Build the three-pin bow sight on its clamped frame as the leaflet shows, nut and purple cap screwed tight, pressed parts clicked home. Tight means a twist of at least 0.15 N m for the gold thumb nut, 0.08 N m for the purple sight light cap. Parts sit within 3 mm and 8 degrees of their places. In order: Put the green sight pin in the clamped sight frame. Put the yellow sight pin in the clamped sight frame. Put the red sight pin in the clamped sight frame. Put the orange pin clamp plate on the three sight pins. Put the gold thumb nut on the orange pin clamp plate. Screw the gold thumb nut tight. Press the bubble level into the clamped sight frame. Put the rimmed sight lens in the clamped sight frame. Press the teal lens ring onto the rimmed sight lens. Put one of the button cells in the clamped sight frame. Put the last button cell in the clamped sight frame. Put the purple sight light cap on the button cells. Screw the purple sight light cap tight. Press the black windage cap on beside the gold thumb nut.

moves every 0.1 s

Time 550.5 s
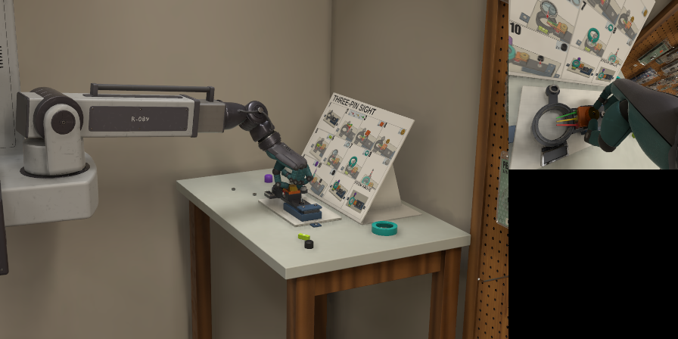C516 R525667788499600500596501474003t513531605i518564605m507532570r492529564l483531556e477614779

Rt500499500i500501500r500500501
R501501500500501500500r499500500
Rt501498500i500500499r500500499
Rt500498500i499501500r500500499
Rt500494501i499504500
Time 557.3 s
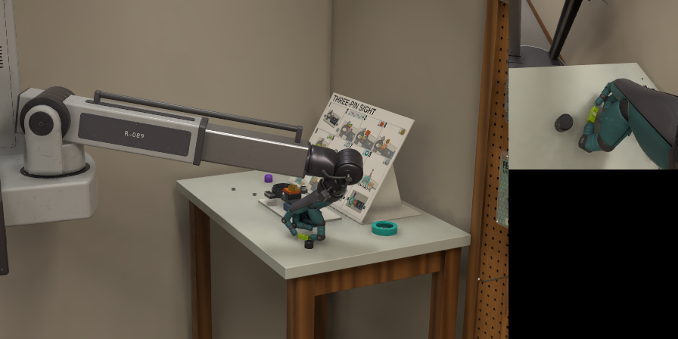C516 R530682735500600500419500558020t517521605i517575605m506536587r492531578l482533570e530628722

hold
Rt500503499i500496500
Rt500505499i500495500
Ri500495500
Rt500503499i500495500
Rt501502500i501495500
Rt501502500i501495500
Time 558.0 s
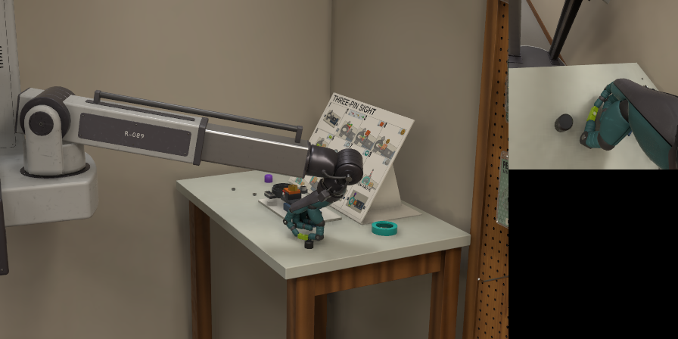C516 R530682735500600500419500558012t517526604i517569606m506536587r492531578l482533570e530628722

Rt500499500i500498499
Rt500503498i501496497m500499497r500499497l501499498
Rt500507497i501493496m500498496r500499496l501499496
Rm500498496r500499496l502499496
Rt500508497i501491497m500498496r500499496l502499496
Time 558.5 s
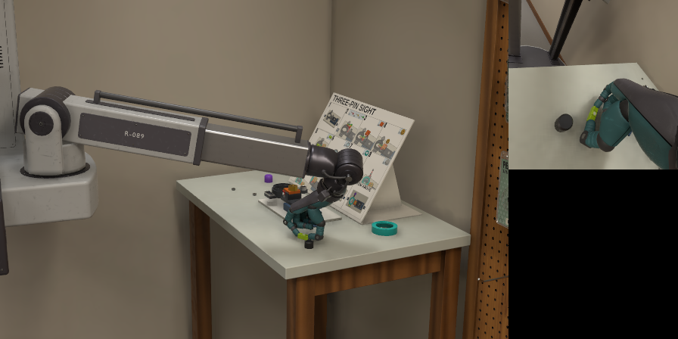C516 R530682735500600500419500558010t517526604i518567604m506535583r492530575l483532566e530628722

Rm500498496r500499496l501500496
Rm500499496r500499496l501499496
Rm501499496r500499496l501499496
Rt501508497m501499496r500499496l501500496
R501495500500501500500m500499496r500499496
